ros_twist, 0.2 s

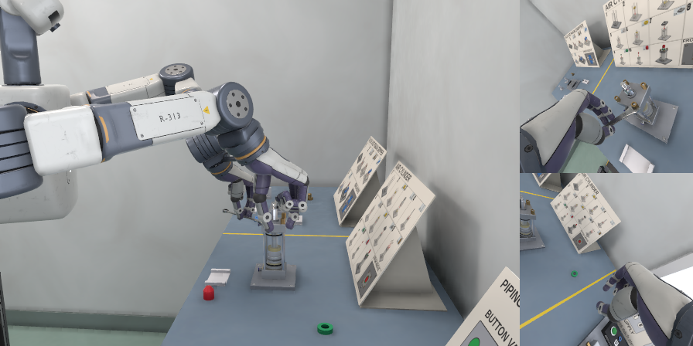R 500 -370 272, 0 0 -100, 98 17 0, 12, tips 15 28 124, 16 66 126, 7 44 74, -10 40 66, -22 39 60. L 528 37 171, 3 2 -100, -82 -58 -4, 6, tips 15 -35 125, 25 -56 126, 7 -55 125, -10 -43 56, -22 -42 51. Base. Camera 278 -1102 517, 24 95 -20, 97 -25 -1

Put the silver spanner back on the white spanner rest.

right_twist: {linear: {x: 0.000, y: 0.000, z: 0.000}, angular: {x: 0.00, y: 0.00, z: 0.00}}
right_gripper: {position: 0.012}
right_thumb: {thumb_x: 0.000, thumb_y: 0.000, thumb_z: 0.000}
right_index: {index_x: 0.000, index_y: 0.000, index_z: 0.000}
right_middle: {middle_x: 0.000, middle_y: 0.000, middle_z: 0.000}
right_ring: {ring_x: 0.000, ring_y: 0.000, ring_z: 0.000}
right_little: {little_x: 0.000, little_y: 0.000, little_z: 0.000}
left_twist: {linear: {x: -0.013, y: 0.013, z: 0.000}, angular: {x: 0.00, y: 0.00, z: 0.00}}
left_gripper: {position: 0.000}
left_thumb: {thumb_x: 0.000, thumb_y: 0.000, thumb_z: 0.000}
left_index: {index_x: 0.000, index_y: 0.000, index_z: 0.000}
left_middle: {middle_x: 0.000, middle_y: 0.000, middle_z: 0.000}
left_ring: {ring_x: 0.000, ring_y: 0.000, ring_z: 0.000}
left_little: {little_x: 0.000, little_y: 0.000, little_z: 0.000}
cmd_vel: {linear: {x: 0.000, y: 0.000}, angular: {z: 0.00}}
